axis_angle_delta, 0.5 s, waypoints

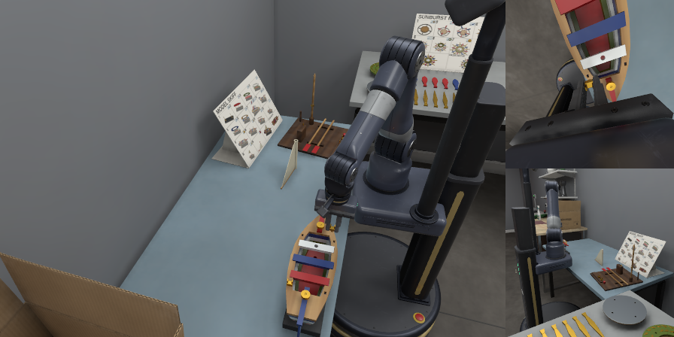R 229 354 950, 0 0 -100, 100 -8 0, 15. Base. Camera 234 1110 1788, 23 -74 -64, -97 -26 -4

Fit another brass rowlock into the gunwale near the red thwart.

position: -0.4 13.6 1.2; rotation: 0.10 0.06 0.99 2.0; gripper: 0.0
base: 0.0 0.0 0.0
